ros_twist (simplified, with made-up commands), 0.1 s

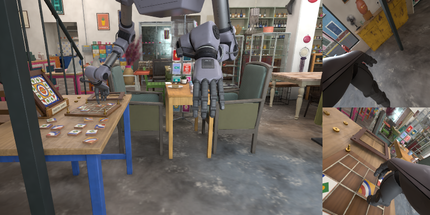R 1 -557 842, 0 0 -100, -87 -50 0, 57, tips 15 10 124, 24 82 125, 5 82 125, -11 40 65, -27 38 59. L 280 320 1005, 0 0 -100, -86 -50 0, 96, tips 15 12 123, 26 -105 124, 5 -106 125, -16 -106 122, -40 -102 103. Base. Camera 783 589 1162, -75 -61 -27, -63 78 -1

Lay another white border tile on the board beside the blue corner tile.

right_twist: {linear: {x: 0.001, y: -0.001, z: -0.032}, angular: {x: 0.00, y: 0.00, z: 0.00}}
right_gripper: {position: 0.057}
right_thumb: {thumb_x: 0.000, thumb_y: 0.000, thumb_z: 0.000}
right_index: {index_x: 0.000, index_y: 0.000, index_z: 0.000}
right_middle: {middle_x: 0.000, middle_y: 0.000, middle_z: 0.000}
right_ring: {ring_x: 0.000, ring_y: 0.000, ring_z: 0.000}
right_little: {little_x: 0.000, little_y: 0.000, little_z: 0.000}
left_twist: {linear: {x: 0.000, y: 0.000, z: 0.000}, angular: {x: 0.00, y: 0.00, z: 0.00}}
left_gripper: {position: 0.096}
left_thumb: {thumb_x: 0.000, thumb_y: 0.000, thumb_z: 0.000}
left_index: {index_x: 0.000, index_y: 0.000, index_z: 0.000}
left_middle: {middle_x: 0.000, middle_y: 0.000, middle_z: 0.000}
left_ring: {ring_x: 0.000, ring_y: 0.000, ring_z: 0.000}
left_little: {little_x: 0.000, little_y: 0.000, little_z: 0.000}
cmd_vel: {linear: {x: 0.000, y: 0.000}, angular: {z: 0.00}}
